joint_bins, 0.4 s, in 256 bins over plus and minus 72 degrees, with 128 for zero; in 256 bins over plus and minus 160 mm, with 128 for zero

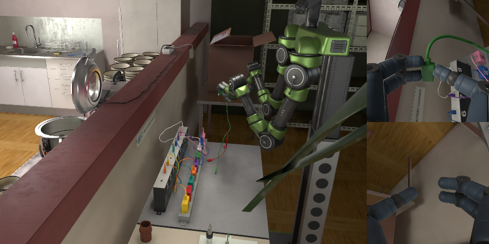R joints 62 11 121 -25 -98 -113, 300 -660 337, 37 -19 -91, 64 76 10, 29, tips 0 -23 130, 12 22 131, -12 22 131. L joints -37 12 131 27 -108 11, 453 -175 482, 55 -80 -25, -45 -3 -89, 12, tips 0 15 128, 12 -14 131, -12 -14 130. Torso joints 767. Base. Camera 362 1750 1097, 15 -91 -39, -99 -17 1

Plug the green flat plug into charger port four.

128 128 128 128 128 128 57 128 128 128 128 128 128 128 128 128 132 145 127 136 129 112 0 128 126 126 128 129 128 128 129 128 128 128 128 128
